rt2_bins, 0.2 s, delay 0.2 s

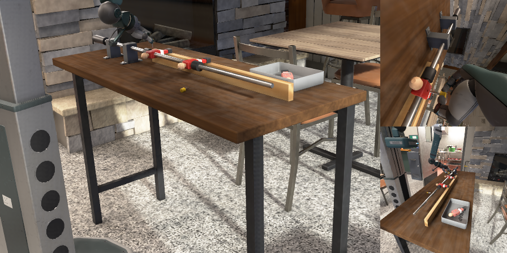R 528 29 105, 65 -47 -60, 61 79 5, 2, tips 18 34 107, 19 57 108, 6 45 66. Base. Camera -785 -1286 442, 70 62 -34, 65 -76 -6

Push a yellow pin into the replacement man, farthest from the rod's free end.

0 128 128 126 128 128 128 254 128 128 128 128 128 128 128 128 128 128 128 128
